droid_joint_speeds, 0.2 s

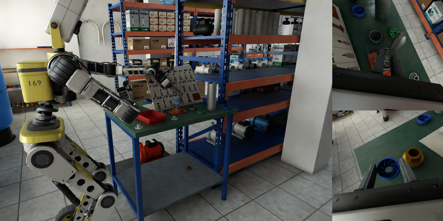R joints 48 1 -80 92 -144 39 14, 367 251 66, 23 84 -50, 97 -26 0, 52. L joints 74 25 -76 72 -125 50 28, 674 84 128, 66 -29 -70, -40 -92 0, 15. Torso joints 342. Base. Camera 50 -1095 426, 40 87 -30, 91 -42 -2

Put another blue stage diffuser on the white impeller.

[0.00, 0.00, 0.00, -0.01, 0.01, 0.00, 0.00, 0.56, -0.06, -0.03, -0.02, -0.06, -0.04, -0.07, 0.00, 0.92, 0.000, 0.000, 0.000, 0.00]
